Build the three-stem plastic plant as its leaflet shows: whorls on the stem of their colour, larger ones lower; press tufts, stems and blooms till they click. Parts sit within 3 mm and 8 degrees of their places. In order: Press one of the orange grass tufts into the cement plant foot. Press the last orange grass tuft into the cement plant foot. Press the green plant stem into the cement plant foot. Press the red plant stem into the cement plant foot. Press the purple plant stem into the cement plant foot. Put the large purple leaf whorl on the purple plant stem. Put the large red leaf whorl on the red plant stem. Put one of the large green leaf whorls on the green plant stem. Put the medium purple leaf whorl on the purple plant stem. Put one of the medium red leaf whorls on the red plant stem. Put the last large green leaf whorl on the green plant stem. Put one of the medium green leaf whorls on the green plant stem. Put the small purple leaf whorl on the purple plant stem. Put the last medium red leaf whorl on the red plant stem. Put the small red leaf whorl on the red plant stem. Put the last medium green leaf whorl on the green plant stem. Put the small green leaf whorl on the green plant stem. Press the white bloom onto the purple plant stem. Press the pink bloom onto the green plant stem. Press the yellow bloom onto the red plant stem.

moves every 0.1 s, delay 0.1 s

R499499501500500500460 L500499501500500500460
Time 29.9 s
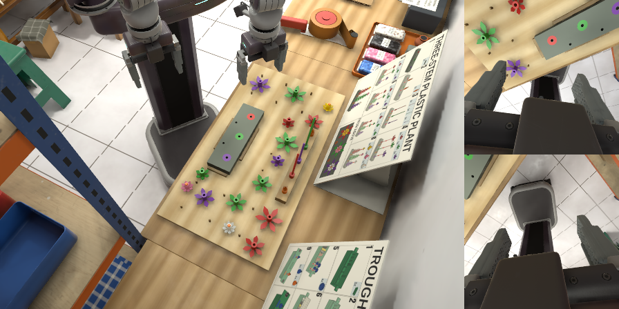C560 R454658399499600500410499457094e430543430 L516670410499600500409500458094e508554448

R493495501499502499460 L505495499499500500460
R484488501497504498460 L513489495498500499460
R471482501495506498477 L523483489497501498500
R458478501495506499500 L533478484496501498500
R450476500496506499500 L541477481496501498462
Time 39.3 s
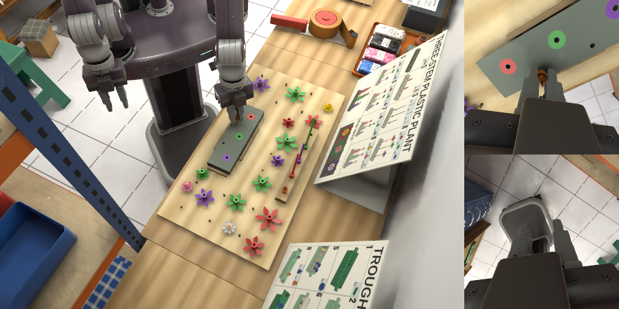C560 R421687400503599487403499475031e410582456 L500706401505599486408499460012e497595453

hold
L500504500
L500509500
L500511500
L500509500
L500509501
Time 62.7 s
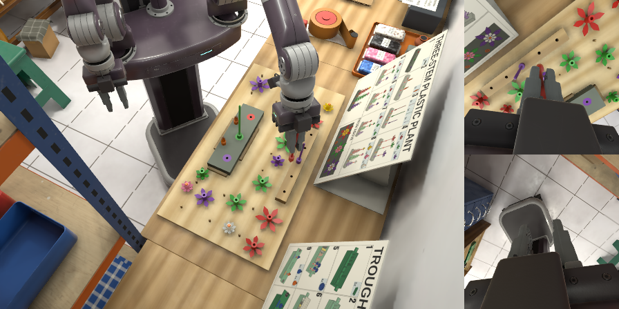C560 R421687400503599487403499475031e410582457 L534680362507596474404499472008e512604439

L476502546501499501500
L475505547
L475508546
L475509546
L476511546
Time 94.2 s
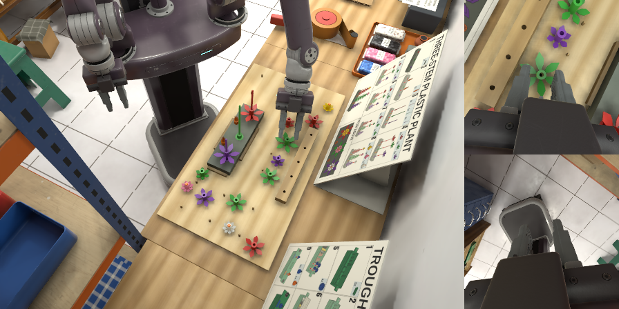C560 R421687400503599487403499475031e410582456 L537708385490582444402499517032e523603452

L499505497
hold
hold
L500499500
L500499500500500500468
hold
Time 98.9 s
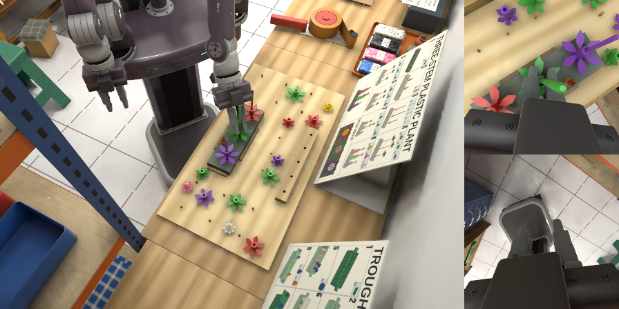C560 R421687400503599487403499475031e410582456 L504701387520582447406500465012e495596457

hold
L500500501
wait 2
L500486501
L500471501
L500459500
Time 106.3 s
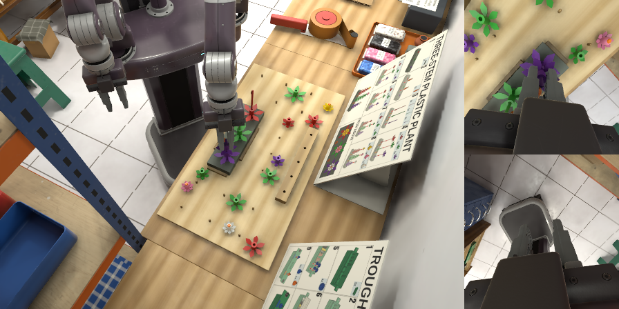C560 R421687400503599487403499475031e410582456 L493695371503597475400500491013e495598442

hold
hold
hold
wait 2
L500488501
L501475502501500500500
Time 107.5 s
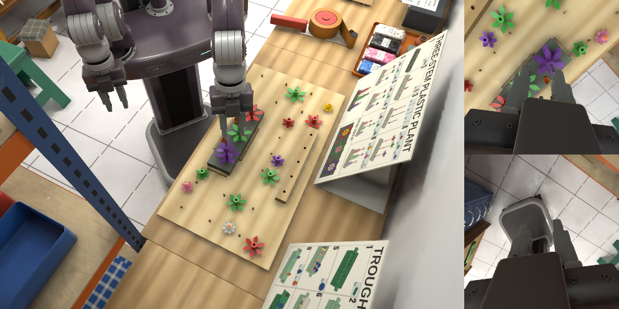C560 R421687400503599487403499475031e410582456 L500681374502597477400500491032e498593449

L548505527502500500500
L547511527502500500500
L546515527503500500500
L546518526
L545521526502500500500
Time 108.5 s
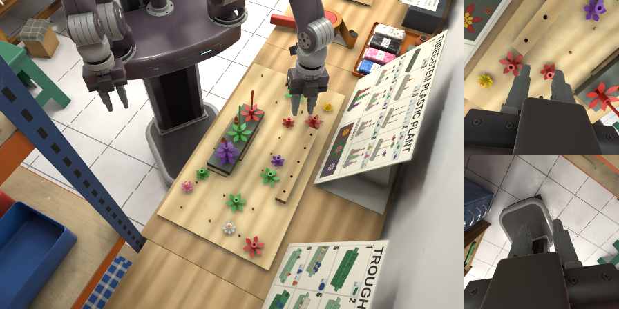C560 R421687400503599487403499475031e410582456 L546694397500598482400499492032e520594455

L524516514502499500500
L513509509
hold
L500500502500500499500
L499499501
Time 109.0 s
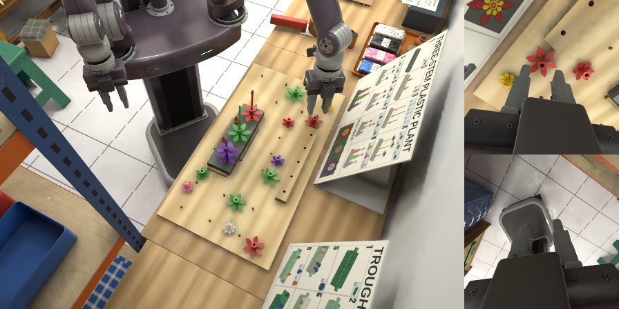C560 R421687400503599487403499475031e410582456 L559702404500599485400498492032e528598454

L499501500
L500508499
L500516499
L500519498
L500516498
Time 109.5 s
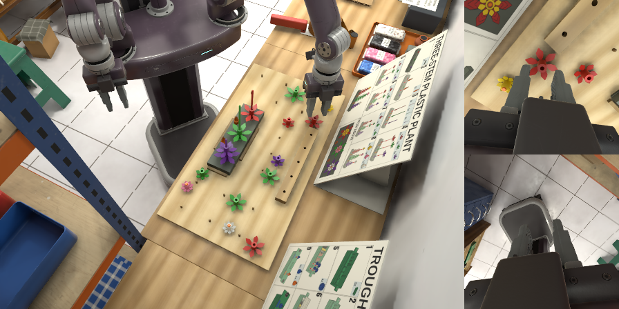C560 R421687400503599487403499475031e410582456 L559706404500599485400499492032e529600452

L499511499
L499506500
hold
hold
L499499501500500500468
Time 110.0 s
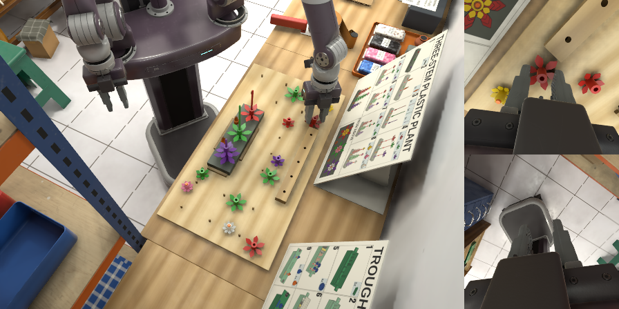C560 R421687400503599487403499475031e410582456 L559712403500599485400499492032e531603449

hold
hold
L500499500
L500497500
L500488501
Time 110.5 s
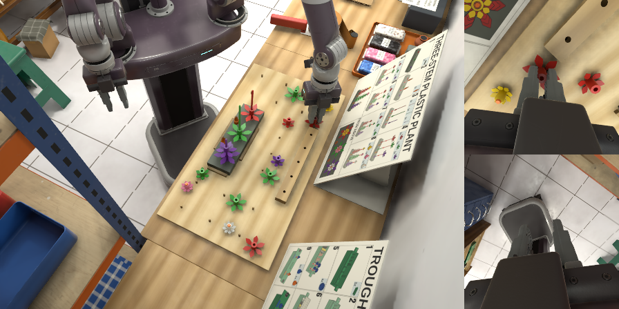C560 R421687400503599487403499475031e410582456 L559712403500599486400499491013e531603449

L498476501
L491463501500499500500
L483455501500498500500
L473455502500498500500
L465458502501498500500
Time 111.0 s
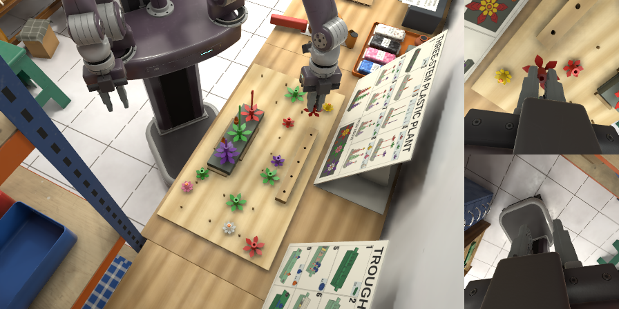C560 R421687400503599487403499475031e410582456 L554695403501599485401500490013e524595455

L459463502501498501500
L456466501500498501500
L453470502500498501500
L451474502500497501500
L450478502
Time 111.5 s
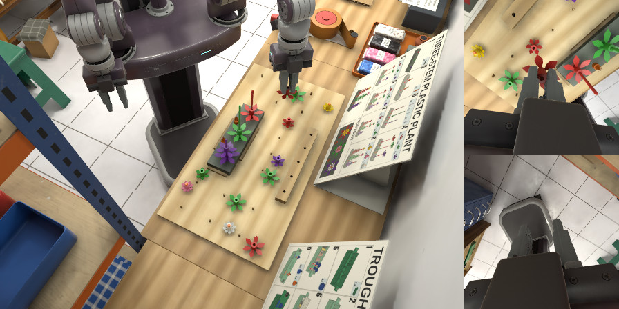C560 R421687400502599487403499475031e410582456 L534679404502599485401500486013e509585467

L452483502501498501500
L461493502501498501500
L472502501500498502500
L485507501
L495507501
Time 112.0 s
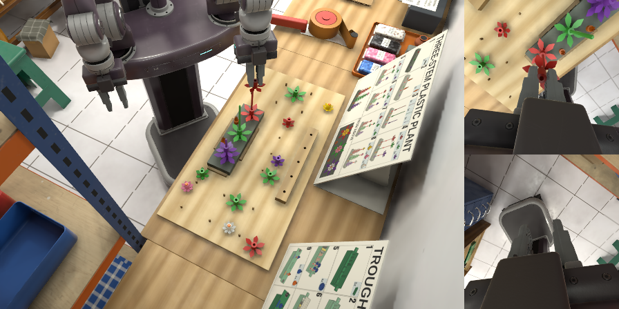C560 R421687400503599487403499475031e410582456 L513673406502599486402500482013e500582474

L499504500
hold
L500500501
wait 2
L500501501500500499500
L500502501500500498500
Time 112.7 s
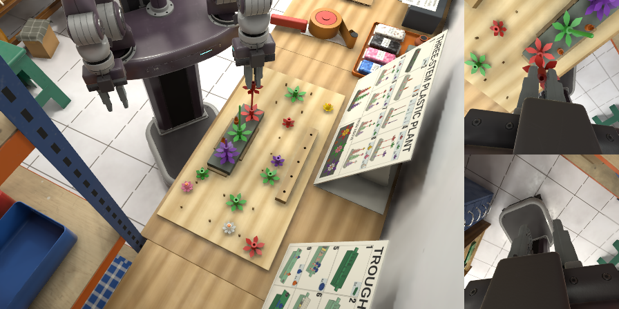C560 R421687400503599487403499475031e410582456 L511675406501599486402499482013e500583473

L500504501
L500506501
hold
hold
hold
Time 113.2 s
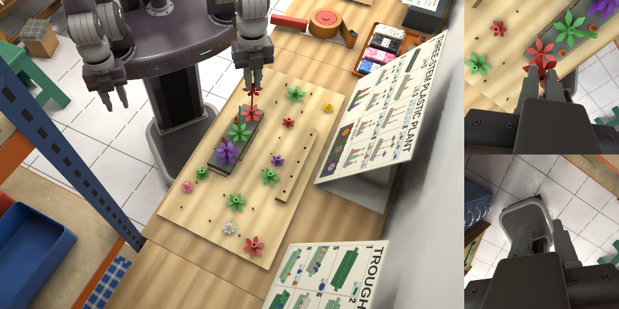C560 R421687400503599487403499475031e410582456 L511677406503599486402501482013e500583472

L500515500
L500532500
L500541500
L500540501
L500529501
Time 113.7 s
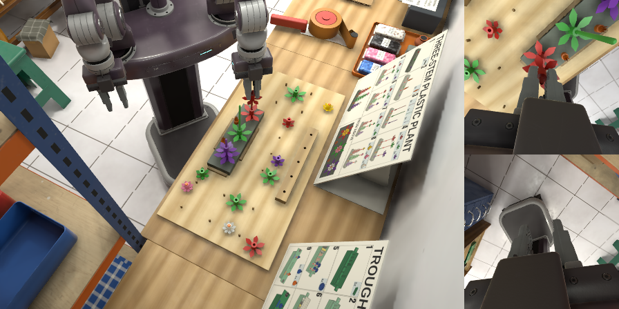C560 R421687400503599487403499475031e410582456 L512688406503599486402501482013e501585466

L500516501500500500519
hold
L500501501
hold
hold
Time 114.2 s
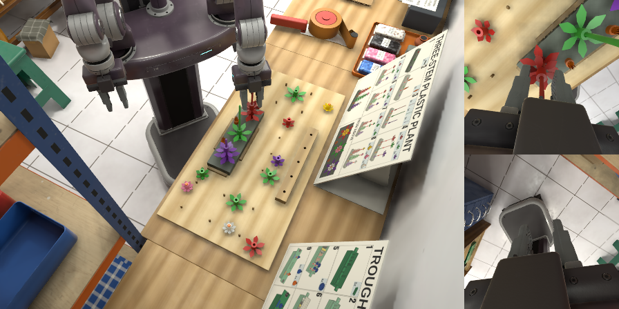C560 R421687400503599487403499475031e410582456 L512697406503599486402501482032e502588460

hold
L499496506497494500500
L498492513495487499500
L497488520494484498500
L499487523494485498500
L507489525495485498500
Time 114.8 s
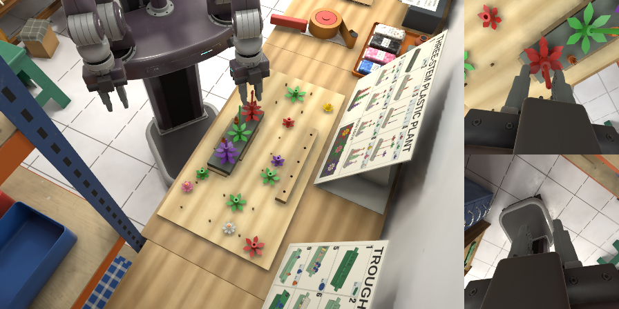C560 R421687400503599487403499475031e410582456 L511695409506598482405501470032e500585467

L516493524495484498500
L525499521495484497500
L532504518496485497500
L535508515496485496500
L535509513496484496500
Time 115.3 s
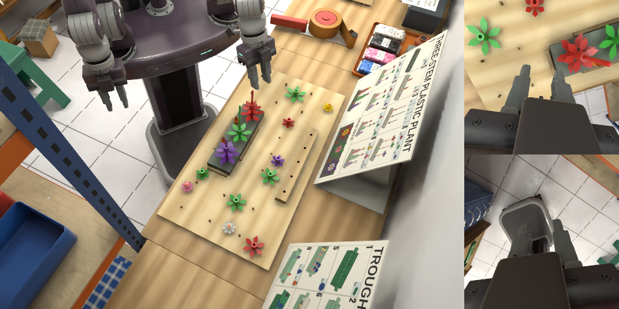C560 R421687400503599487403499475031e410582456 L521692422517595475418499442032e500583478

L535511513496484495500
L535512513497484495500
Re500499500 L532513513497484495500e504517502
Re500498500 L527512512497484494500e502517503
Re500498499 L521510510496484493500e500517503
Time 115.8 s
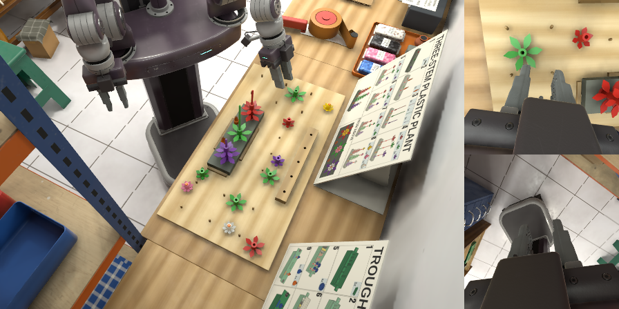C560 R421687400503599487403499475031e410582456 L537698427529592475436499423032e504588478

L515508508497485494500e499512500
Re500501501 L508504504498491496500e500507499
Le500502498
L501499500
hold
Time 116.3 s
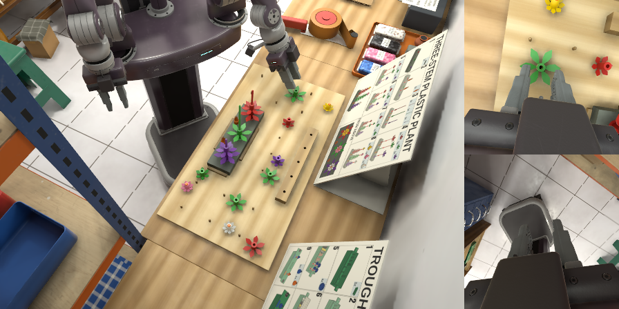C560 R421687400503599487403499475031e410581456 L546702431542588478455499411032e504593478

L501501500
L503507499
L506515497
L508517497e509512487
L507515497
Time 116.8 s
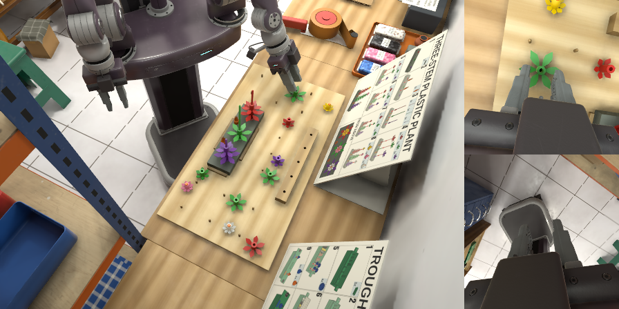C560 R421687400503599487403499475031e410581456 L547705430542588478455500411032e505596476

L505510498
L502506499500500500500
hold
L500500500
L500500500500500500468
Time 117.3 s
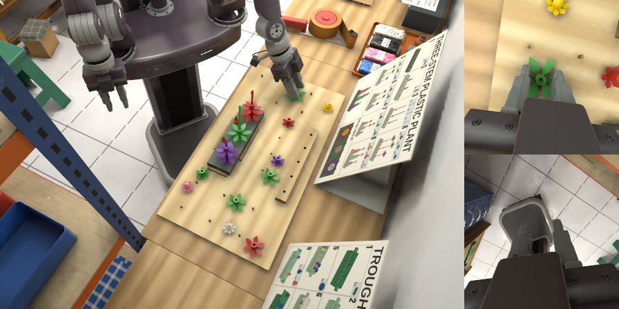C560 R421687400503599487403499475031e410581456 L550711429542588479455500411032e508600472

hold
hold
hold
L500497500
Re500501500 L499487500e501487499
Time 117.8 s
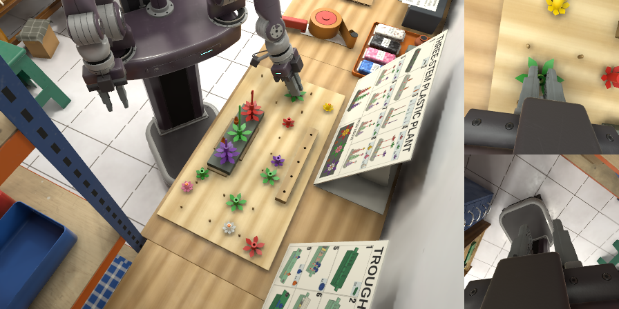C560 R421687400503599487403499475031e410581456 L550711429542588479455500411012e508600472

Re500502500 L498475498500501500500e499476500
L493463492
L486456486500502500500
L479455480500502500500
L475458475500502500500
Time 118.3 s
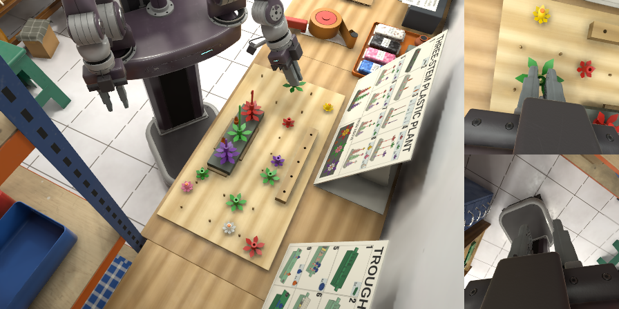C560 R421687400503599487403499475031e410581456 L545694425542588477453500412012e505588474

L471462471501502500500
L468464469500503501500
L465466468500503501500
L464468467500503501500
L463472465
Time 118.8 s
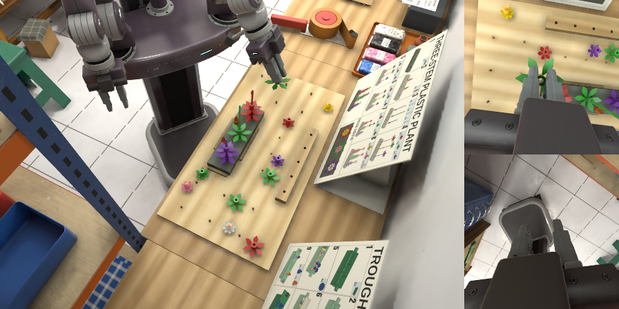C560 R421687400503599487403499475031e410581456 L528674410541588476449501414012e498582479

L462475463500502501500
L462481462500503501500
L463487464499503501500
L469497471499503500500
L477505479
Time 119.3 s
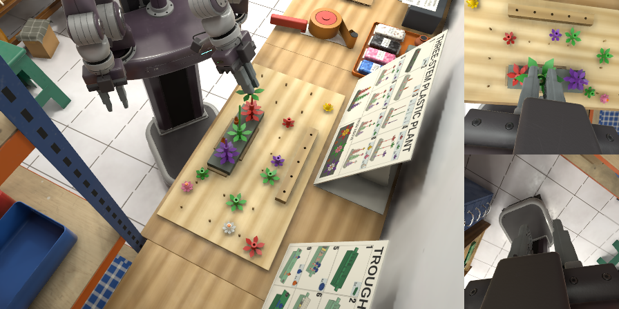C560 R421687400503599487403499475031e410581456 L508664392539588475446501416012e494583470

L488508489
L496508496
L500504500
hold
hold
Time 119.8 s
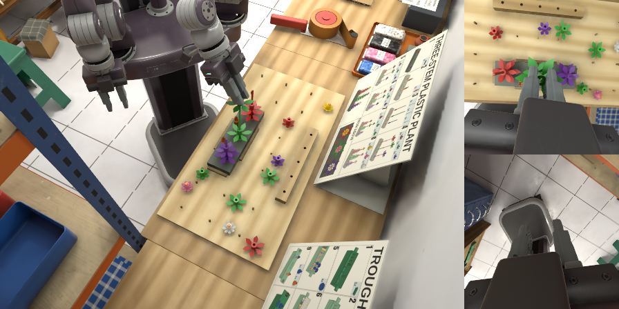C560 R421687400503599487403499475031e410581456 L504668388539588474445500417012e491586464

hold
L500501501500501500500
L500503501
L500505501
L500506501
hold
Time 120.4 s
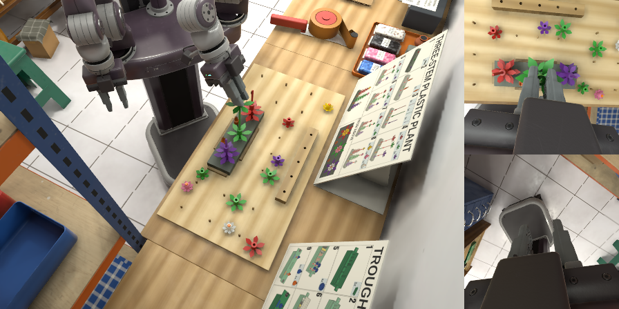C560 R421687400503599487403499475031e410581456 L504670388539588474444500417012e491586464

hold
hold
L500512501
L500526501
L501537500
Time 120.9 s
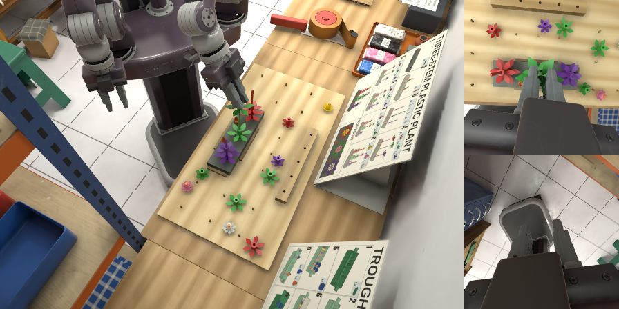C560 R421687400503599487403499475031e410581456 L504674388539588474444500417012e491586462

L500540500
L500541501
L500537502
L500525502
L500512501499500501520
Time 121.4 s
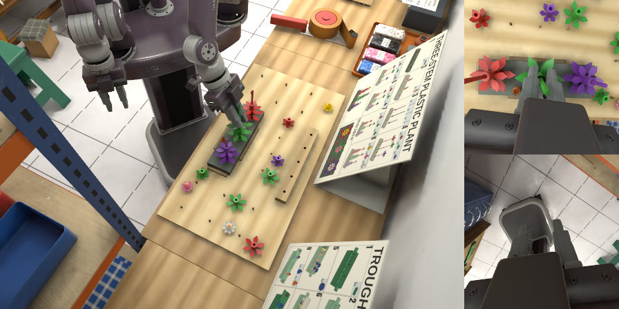C560 R421687400503599487403499475031e410581456 L504694388540588474444501417012e489593452

hold
hold
L500499501
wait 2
L500487501501506501500
L500474501502511502500
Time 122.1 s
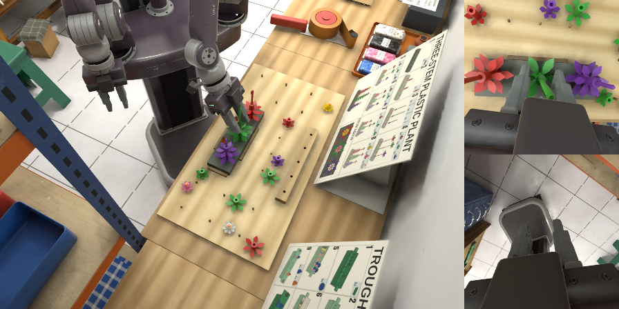C560 R421687400503599487403499475031e410581456 L504696388539588474444500417032e489594450

L500462501502513503500
L501456500502513503500
L507460492503513503500
L513469482503513503500
L521481470504513503500
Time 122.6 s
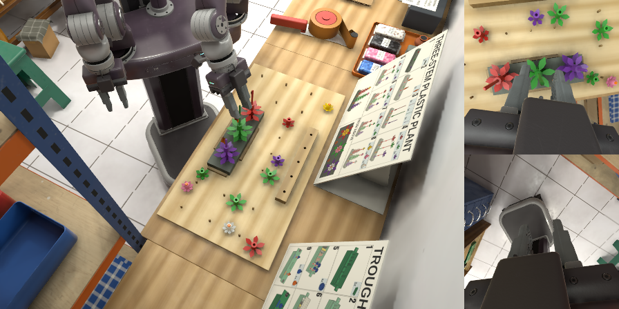C560 R421687400503599487403499475031e410581456 L504678387528591469427499431032e494587462

L527491463504514502500
L528505461503514502500
L527518464502514502500
L522531471502513501500
L517539478503513501500
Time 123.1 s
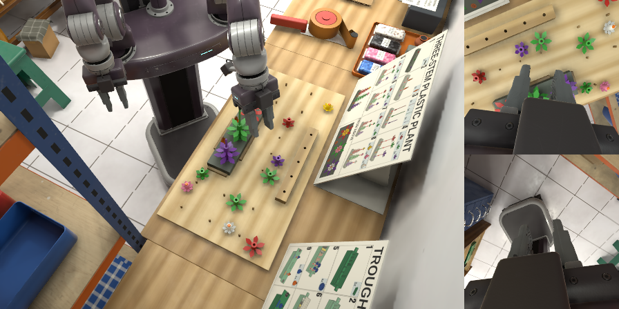C560 R421687400503599487403499475031e410581456 L516676368515594470412499452032e501594449

L511545485503513501500
L507546491502513501500
L503539496502514501500
L501530500503513500500
L500516501502508500500
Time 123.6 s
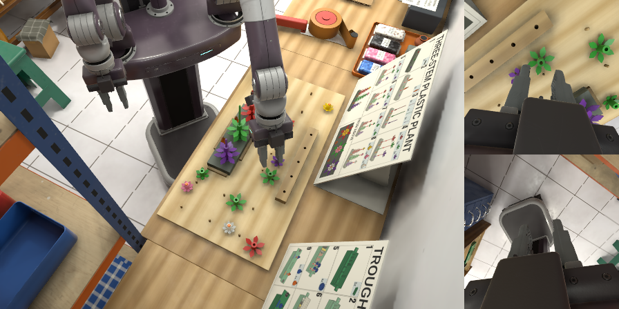C560 R421687400503599487403499475031e410581456 L522698360506596473403499474032e508607435

hold
hold
hold
L500509499
L501517496
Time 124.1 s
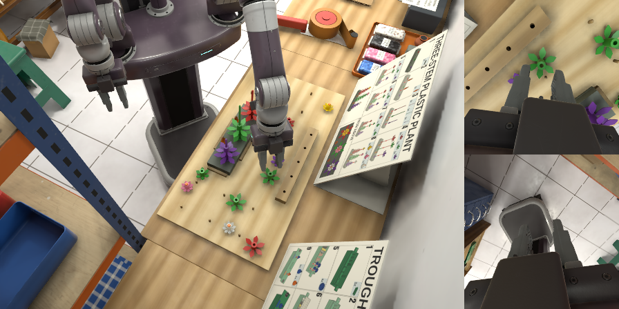C560 R421687400503599487403499475031e410581456 L522702360504597474402499481032e509609433

L501520495
L501516496
L500511499
L500505500
L500502500
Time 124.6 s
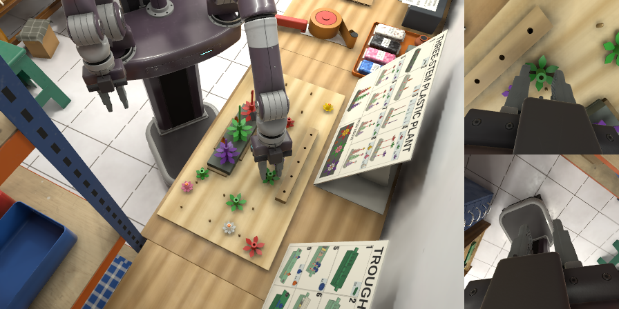C560 R421687400503599487403499475031e410581456 L522710358504597475402499481032e510615429

hold
hold
L500499501500500500468
hold
hold
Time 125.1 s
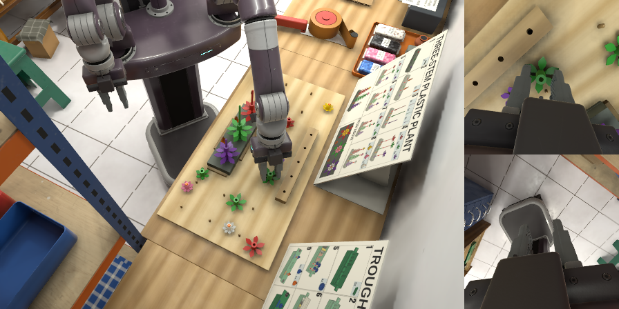C560 R421687400503599487403499475031e410581456 L522712358504597475402499481015e510616428

hold
L500497501
L500488501
L499477502
L497465506
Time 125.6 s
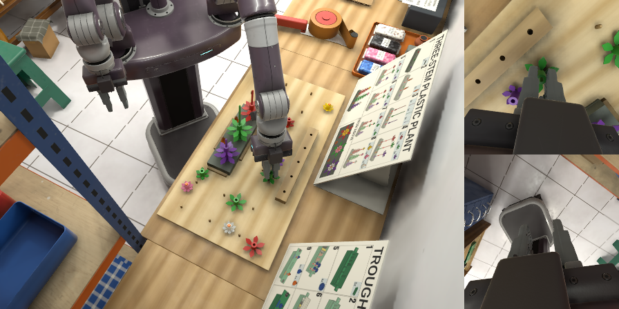C560 R421687400503599487403499475031e410581456 L522710357504597475402499481013e510615429

L494456510
L490452515500497500500
L487452519500494500500
L485453523501492500500
L484455525501492500500
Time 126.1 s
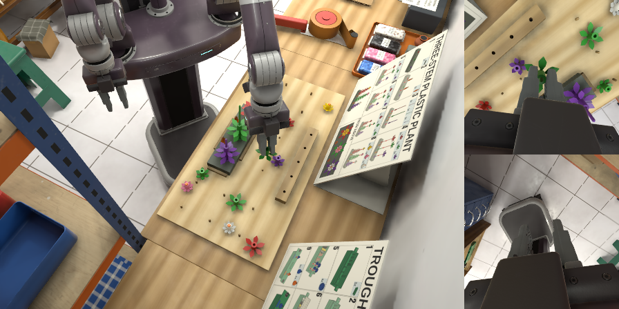C560 R421687400503599487403499475031e410581456 L518686364506596474403499476013e506601440

L481458528501491500500
L479462532501490501500
L477469535501491501500
L476478536501491500500
L480492531501491500500
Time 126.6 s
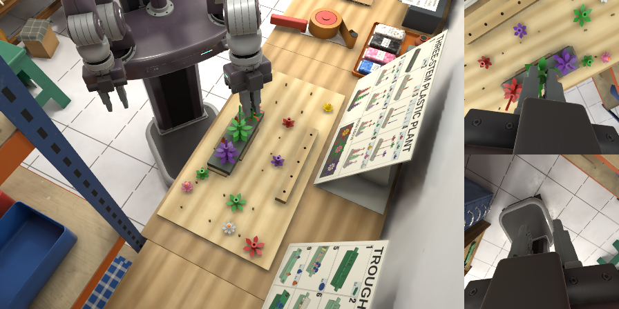C560 R421687400503599487403499475031e410581456 L508666380510596475408499460013e499588458

L485503523501491501500
L492509513501494501500
L497508505
L500505501
hold
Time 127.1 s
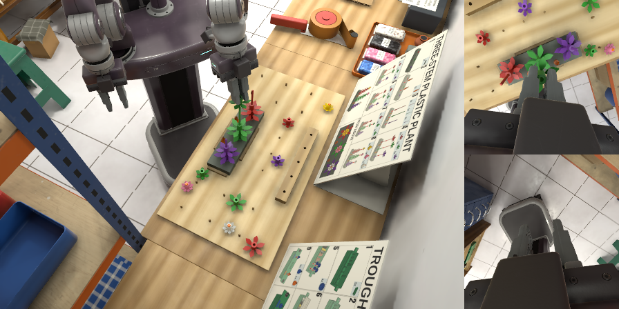C560 R421687400503599487403499475031e410581456 L502668388512597477413499451013e496585465

hold
hold
L500501501
L500502501
L500505501
L500506501
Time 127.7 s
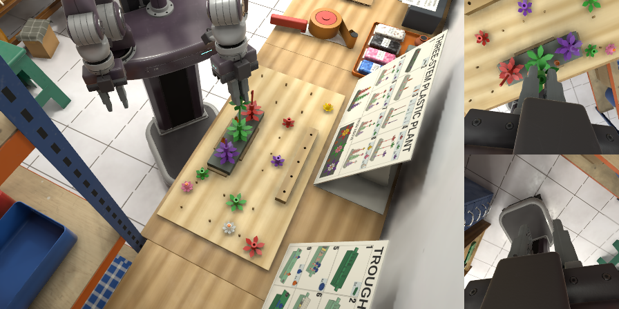C560 R421687400503599487403499475031e410581456 L503669388512597477413499451013e496585465

hold
hold
hold
L500515500
L500532500
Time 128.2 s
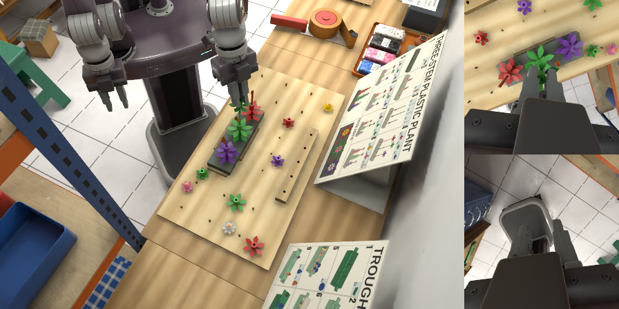C560 R421687400503599487403499475031e410581456 L503671388512597477413499451013e496585464

L500541500
L500540501
L500529502
L500515502500500500519
L500505501
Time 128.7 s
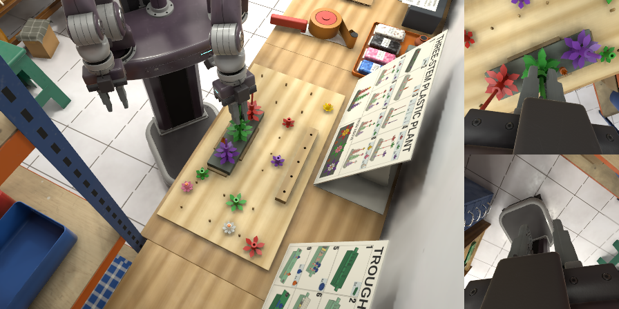C560 R421687400503599487403499475031e410581456 L503689388512597478413500451013e496590456

hold
hold
L500500501
hold
hold
hold
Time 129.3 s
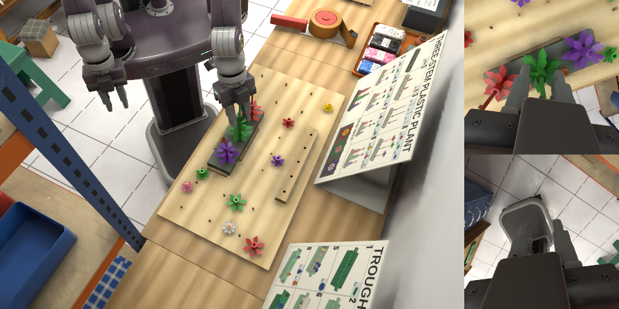C560 R421687400503599487403499475031e410581456 L503690388512597478413500451032e496591455

L500485501
L501471500
L504457499500501500500
L508451496500502500500
L516459491500505500500
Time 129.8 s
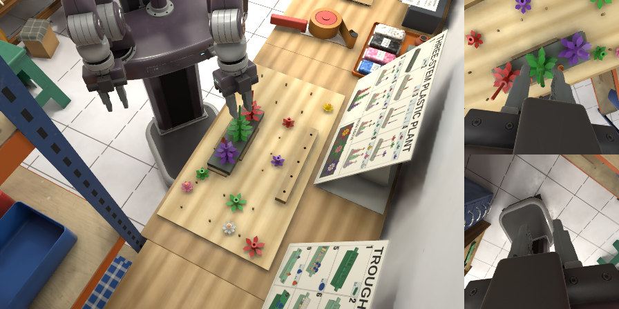C560 R421687400503599487403499475031e410581456 L504677388512597477412499452032e496588460

L524476487500508500500
L530503483500509500500
L533525481500509499500
L532540482500510499500
L528546484500510500500
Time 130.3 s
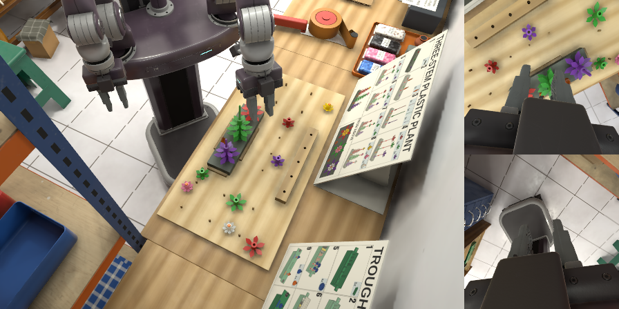C560 R421687400503599487403499475031e410581456 L517676379508597476406499465032e502589456

L524549487499509500500
L522549489499509499500
L515541493499509499500
L509531496499509499500
L504517499
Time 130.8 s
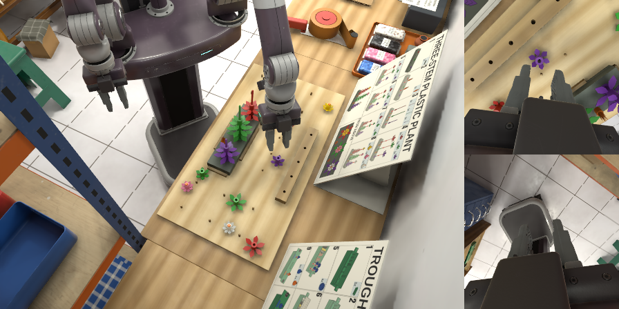C560 R421687400503599487403499475031e410581456 L528699372504597475402499482032e511601442

L501505500499502500500
hold
hold
L500508499
L501517496
